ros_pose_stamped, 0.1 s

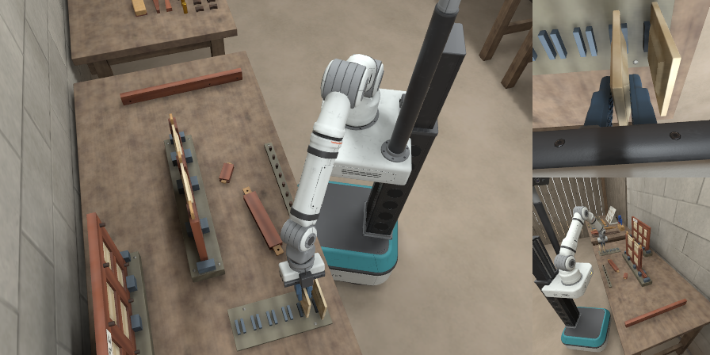R 155 644 113, -15 30 -94, -90 -43 0, 15. Base. Camera 177 1111 1334, 9 -56 -82, -99 -16 0
pose: {position: {x: 0.1548, y: 0.6436, z: 0.1127}, orientation: {x: -0.833, y: 0.527, z: 0.145, w: 0.089}}
gripper: {position: 0.0153}
base: {forward: 0.0000, left: 0.0000, turn_left: 0.000}

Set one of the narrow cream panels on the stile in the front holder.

pose: {position: {x: 0.1724, y: 0.6034, z: 0.1171}, orientation: {x: -0.840, y: 0.521, z: 0.136, w: 0.067}}
gripper: {position: 0.0082}
